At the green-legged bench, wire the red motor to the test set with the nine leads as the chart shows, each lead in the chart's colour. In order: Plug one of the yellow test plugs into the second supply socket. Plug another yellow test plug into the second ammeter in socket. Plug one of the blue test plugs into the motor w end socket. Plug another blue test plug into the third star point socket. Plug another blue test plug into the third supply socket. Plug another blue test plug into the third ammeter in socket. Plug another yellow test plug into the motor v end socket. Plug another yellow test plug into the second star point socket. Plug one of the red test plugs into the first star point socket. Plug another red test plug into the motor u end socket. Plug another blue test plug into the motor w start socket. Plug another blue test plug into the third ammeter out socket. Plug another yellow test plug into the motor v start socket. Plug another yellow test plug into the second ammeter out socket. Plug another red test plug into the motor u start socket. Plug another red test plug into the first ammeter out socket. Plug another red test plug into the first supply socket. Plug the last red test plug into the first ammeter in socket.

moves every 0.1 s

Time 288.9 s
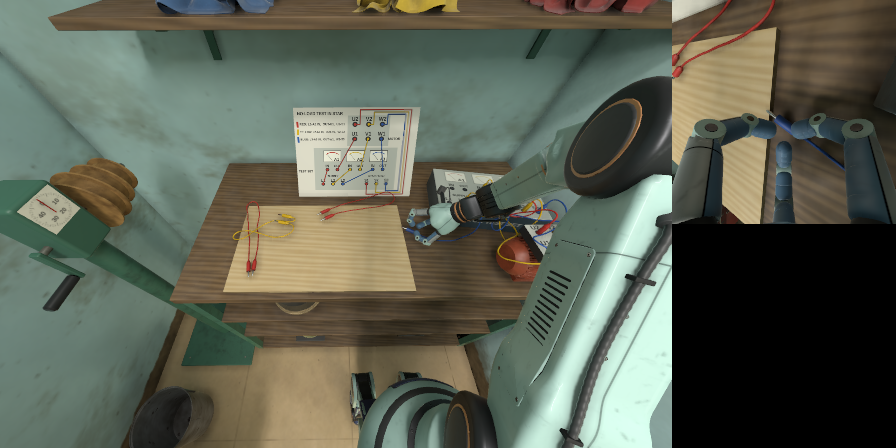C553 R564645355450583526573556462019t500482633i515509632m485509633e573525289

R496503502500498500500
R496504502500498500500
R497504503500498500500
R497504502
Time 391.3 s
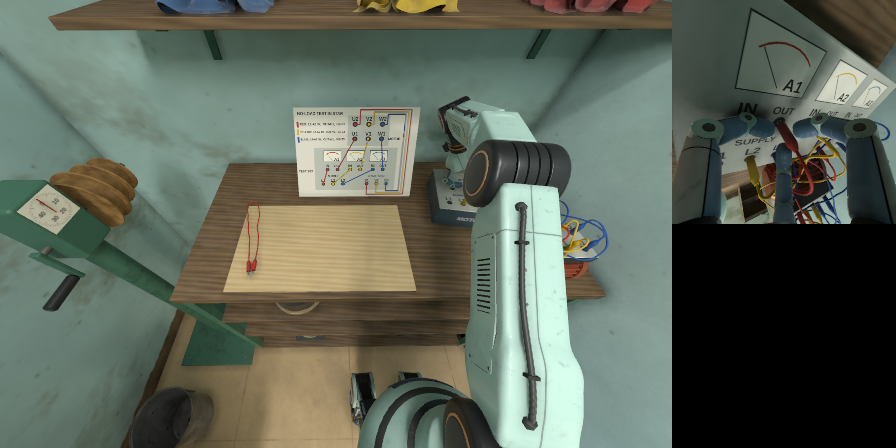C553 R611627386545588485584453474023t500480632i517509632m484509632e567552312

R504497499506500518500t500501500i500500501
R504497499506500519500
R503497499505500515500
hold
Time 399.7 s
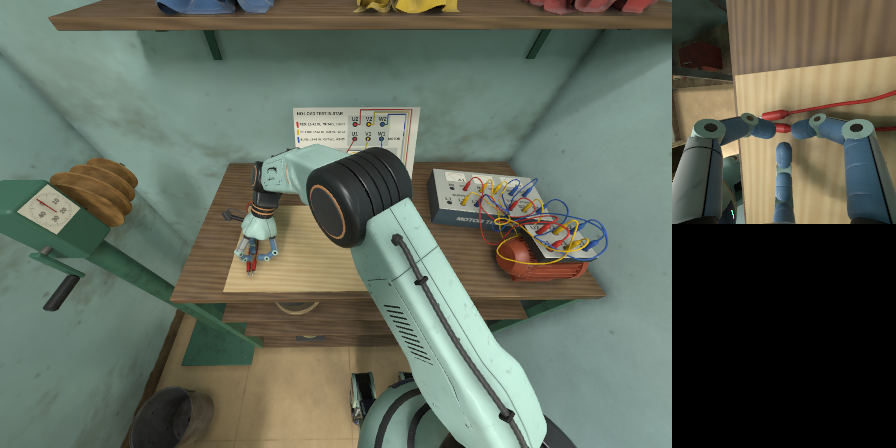C553 R440644327469585457549553569020t500482632i515509632m484509633e508547297

R498504497
R498505497
R499505498
R499505498
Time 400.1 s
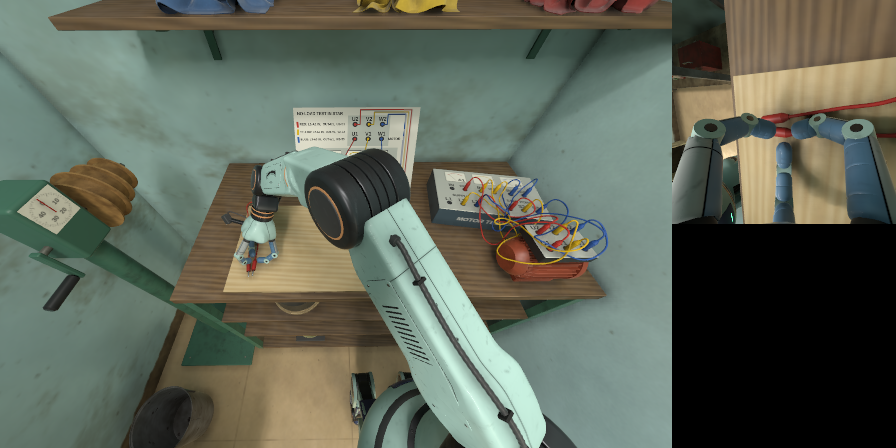C553 R439646326469585457549553570020t500482632i515509632m484509633e507547296

R499506499
R500506500
R500506500
R500500500
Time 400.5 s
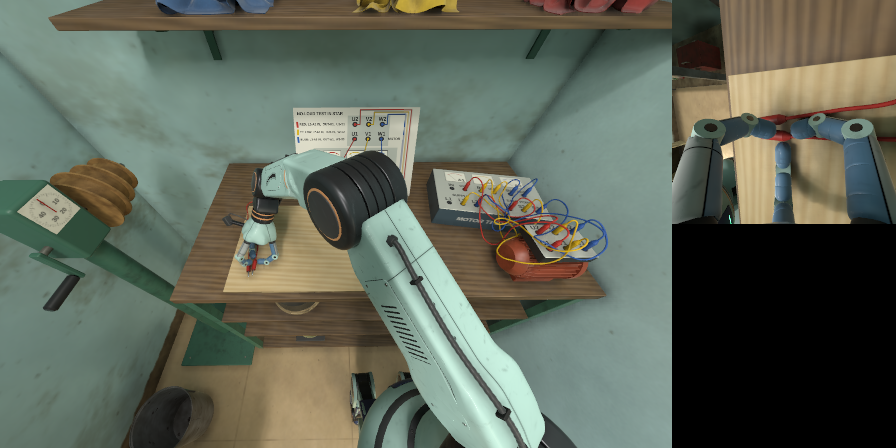C553 R439648326469585457549553570019t500482632i515508632m485508632e506548297

hold
Rm500501501
hold
hold
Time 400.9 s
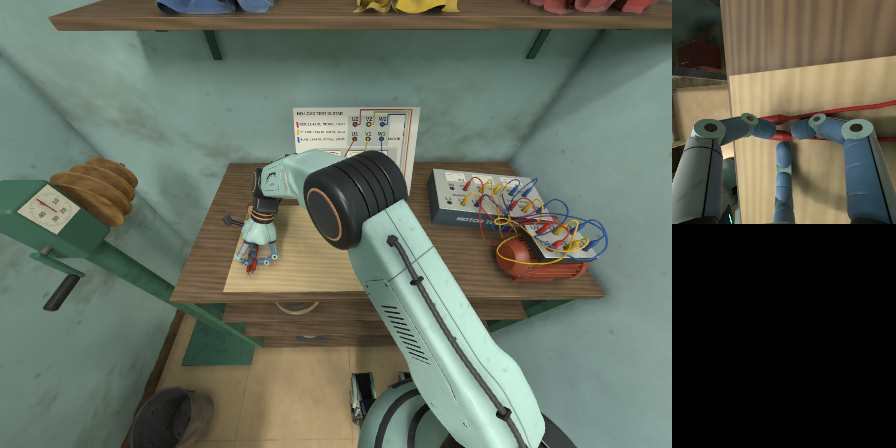C553 R439647326469585457549553570019t500482632i515509632m485509633e506548297

hold
R500500498500491500500
R500499497500482500500
R499500497500478500500
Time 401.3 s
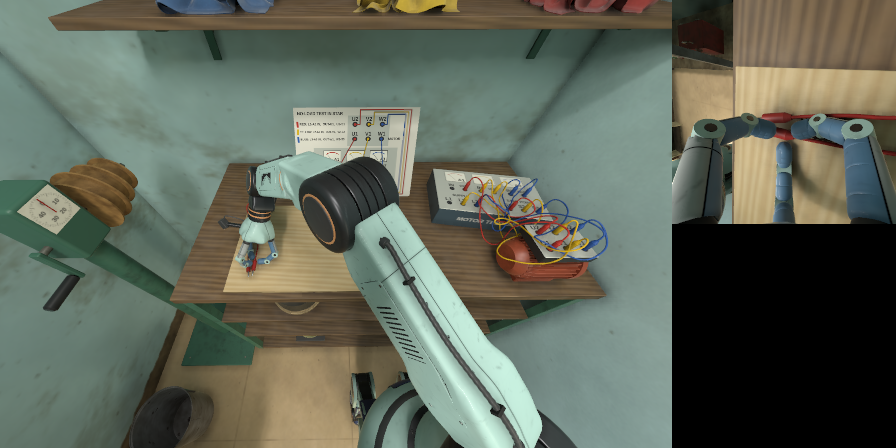C553 R439647325477585452535553577019t500482632i515509632m485509633e505551297

R499500496500478500500
R500500496500479500500
R500500496500478499500
R500501496500478499500
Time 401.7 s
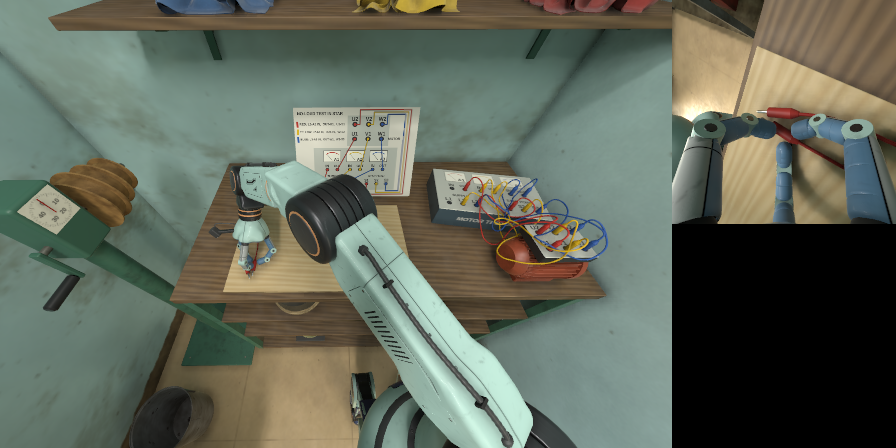C553 R440647323495585447508553585019t500482632i515509632m485509633e499559298

R500501496499480500500
R500502497499488500500
R500503499i501500500
hold
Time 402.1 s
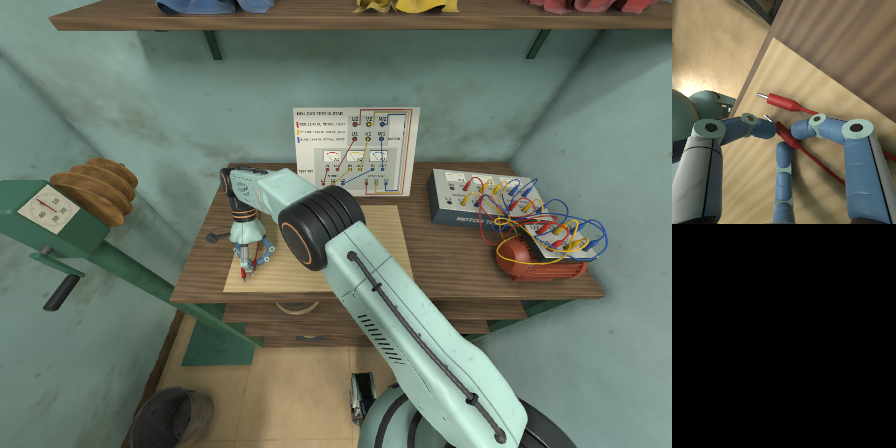C553 R440647322502585447495553584019t500482632i515509632m485508632e495564297

hold
hold
Rt500505500i497498500m504498500
R499503500500500500500i496498500
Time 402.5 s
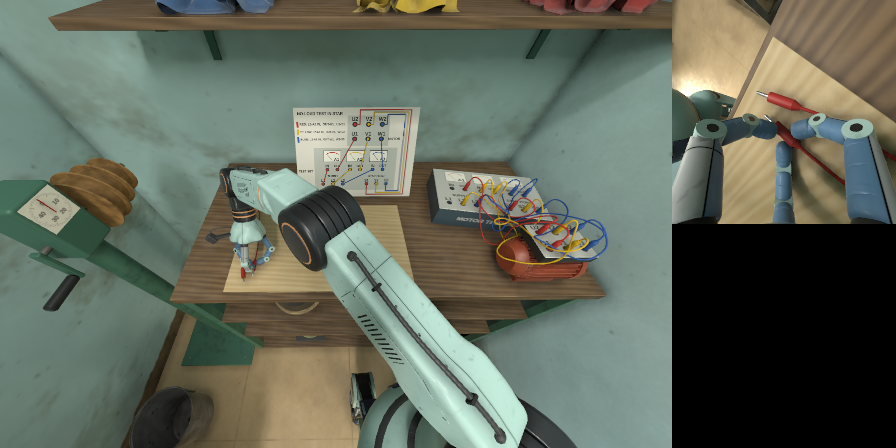C553 R440647322503585447495553585018t500483632i515508632m486508632e495564297

Rt500505500m504498500
Rt500499500i496498500
Rt500499500i499500500m501500500
Rt500502499i497498498m504498498
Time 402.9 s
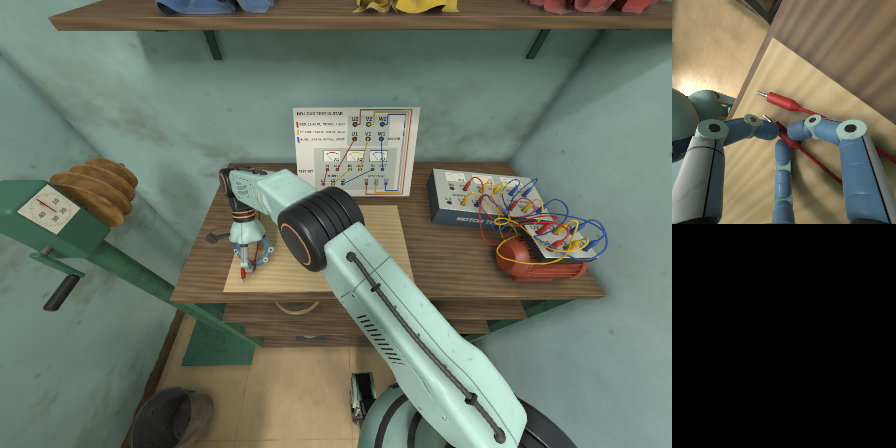C553 R440648322503585447495553584012t500485632i512506632m488506633e495564297

Rt500504499i496498497m505498497
hold
R500502499t500503499m506498497
R500501500t500503499i495498496m506498496
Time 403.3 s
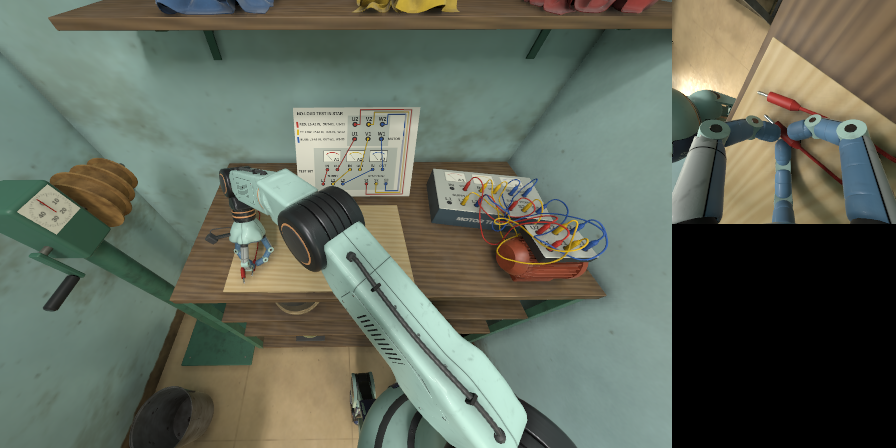C553 R440648322503585447495553584010t500487631i512506632m488506632e495564297

R500498500t500503499i494497496m507497496
R500494500
R500486500t500503499i493497495m508497495
R500480500t500501500i494498496m506498496
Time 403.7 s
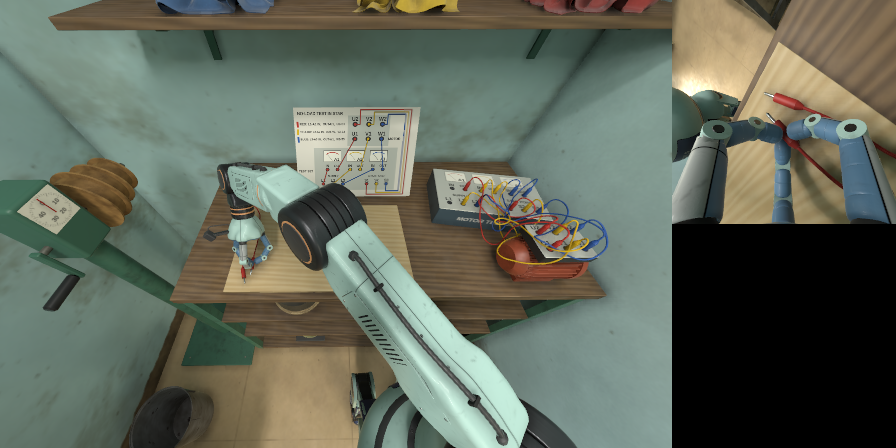C553 R440644322503585447495553584008t500489630i512505632m488505632e496562297

R500479500
R500480500
R500488500
hold
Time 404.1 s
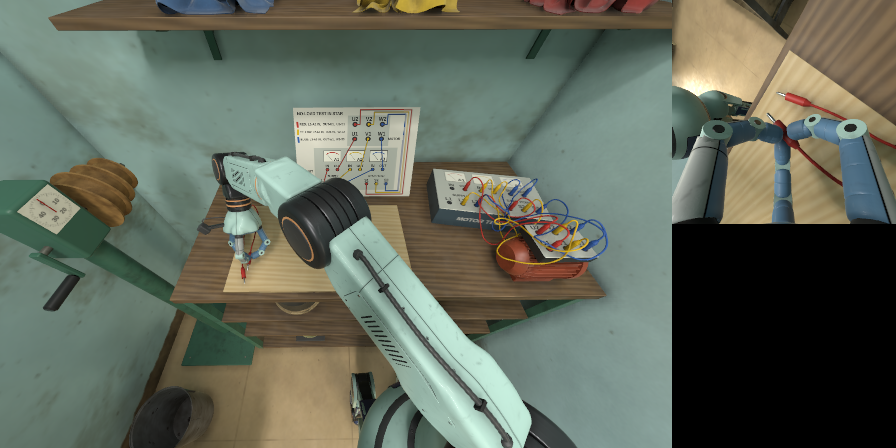C553 R440637322503585447495553585008t500490630i512505632m489505632e497559296

hold
hold
R501492500
R503483502500500499500
R510474506503502498500
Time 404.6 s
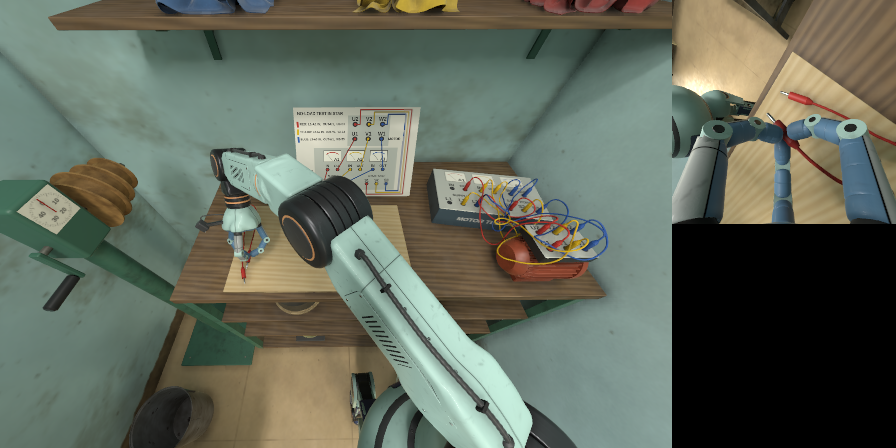C553 R441633323503585447496553585008t500490630i512505632m489505632e497557296

R519471510505503496500
R533469517508505495500
R545473524510507493500
R551478527512508492500i493498496m507498496
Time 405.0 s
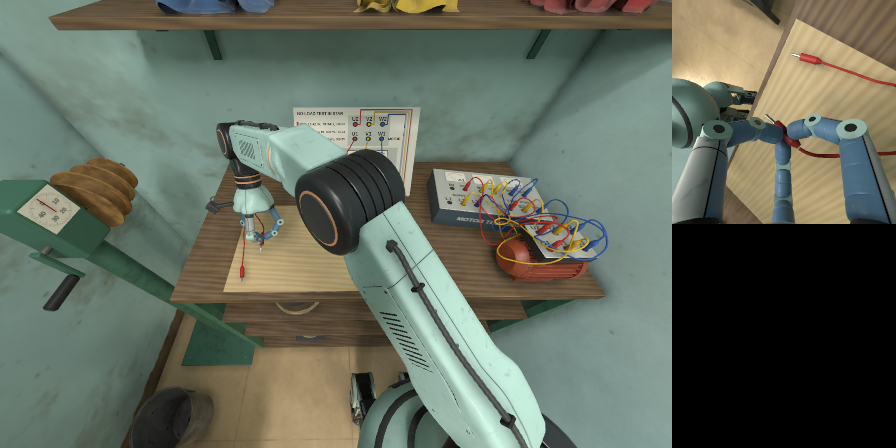C553 R454620330506590457506543590008t500490630i513505633m489505632e506544293

R553485528512509492500t500501500i491497495m507497496
R554489528512510493500t500501500i490497494m508496495
R557492528513511493500m509496494
R556494527512511493500
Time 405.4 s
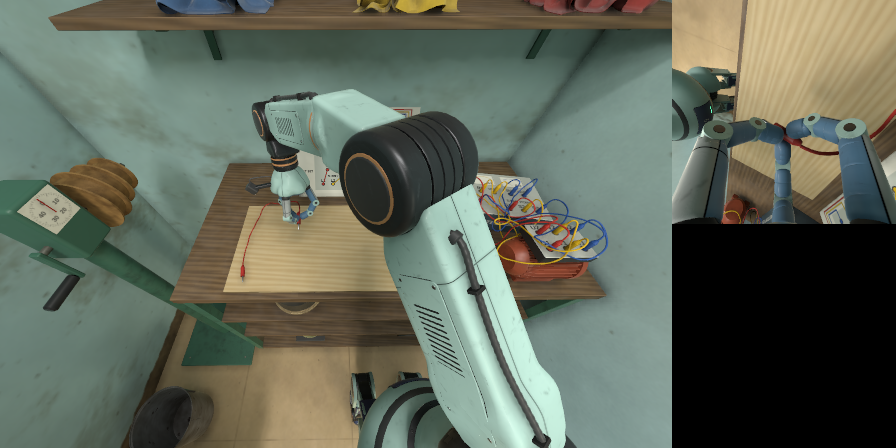C553 R475616342509595471522527594008t500490629i513504633m488505633e519532291

R556494526511512494500
R556494525510513494500
R559494524510513494500
R559494522510513494500
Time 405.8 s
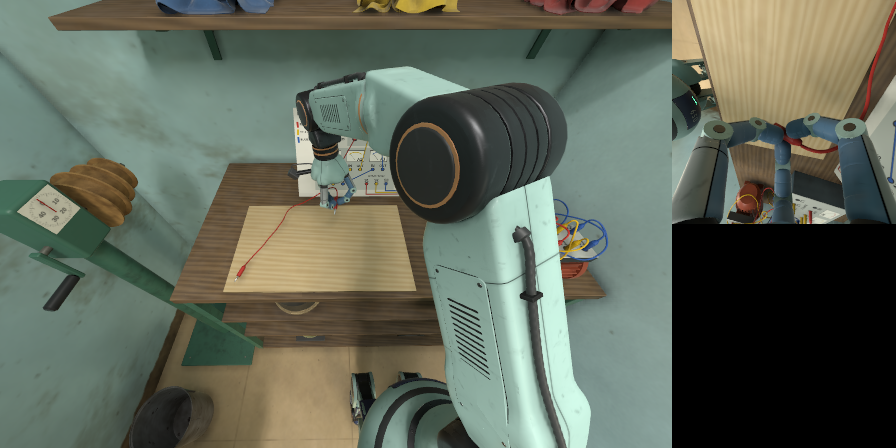C553 R504613354514598485543507590008t500491629i513504633m488505633e531525289

R559494520509514494500
R560494518509514494500
R561495516509514493500
R561495514509513493500
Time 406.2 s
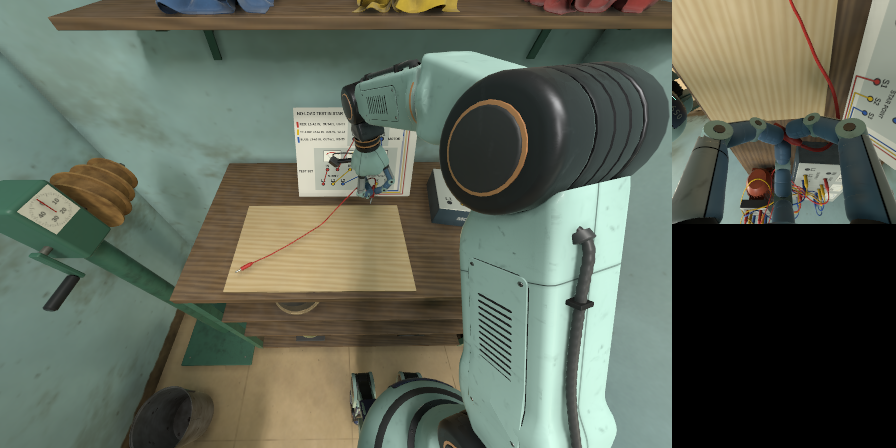C553 R530611363520598494561492579008t500491629i513504633m489505633e540521287

R561494512510513493500i490499494
R561495510511512492500m510497493
R561495509511511491500
R560497508511511491500
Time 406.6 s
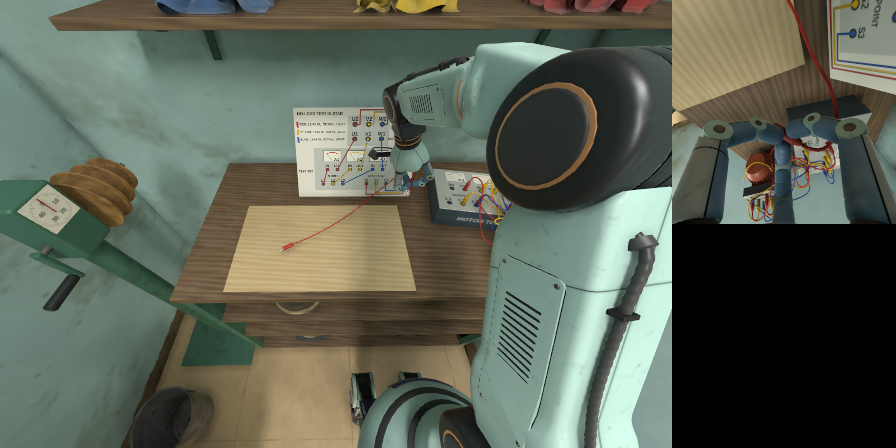C553 R558608368531595505573473563008t500491629i513504633m489505633e548518284

R561499508512511491500
R560504507512509491500
R558510506512508492500
R548519505511506493500
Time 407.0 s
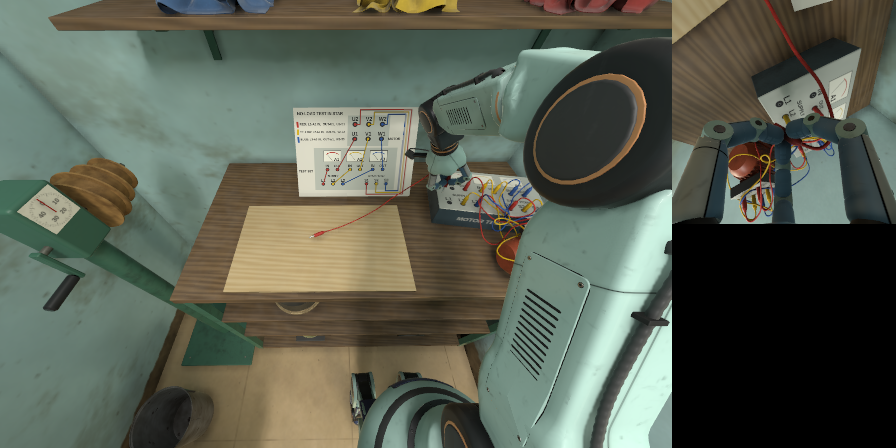C553 R585610371544589515576455546008t500491629i513504633m489505633e555517283

R535525504509505494500
R520526502506503496500
R508522501504501498500
R502513501t500499501i491500495m509497494
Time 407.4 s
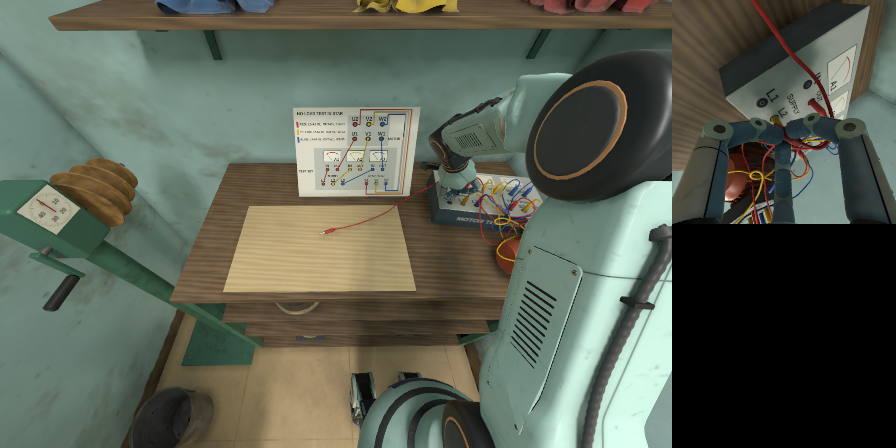C553 R595620372549584521576446537008t500491629i513504633m489505633e557519286

R500505500i492501496m507498495
hold
hold
Rt500499501m508498494
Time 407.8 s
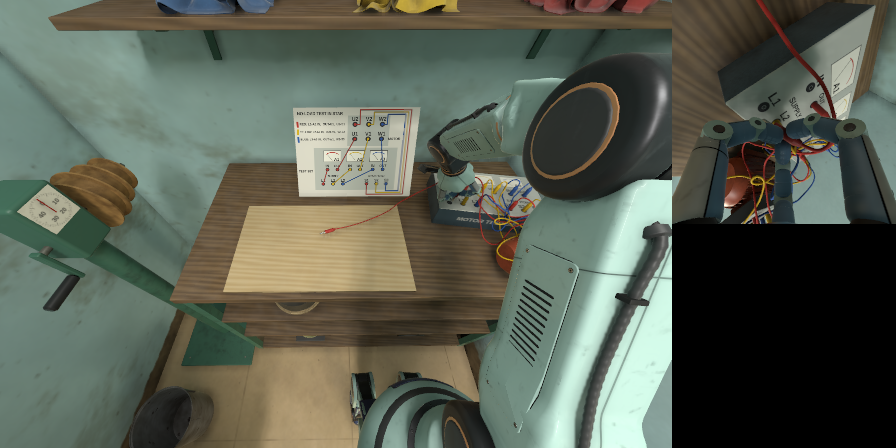C553 R596621372550584522576446537008t500490630i512504633m488505633e557520286

hold
hold
R500502502
R500504503
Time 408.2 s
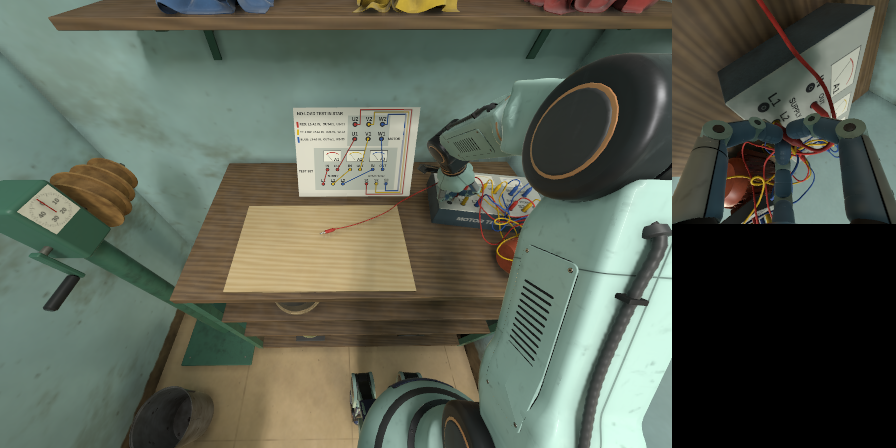C553 R596621372550584522576446537009t500490630i512504633m488505633e557520287

R500504504
R500504504
R500505503i493501497
R500505502
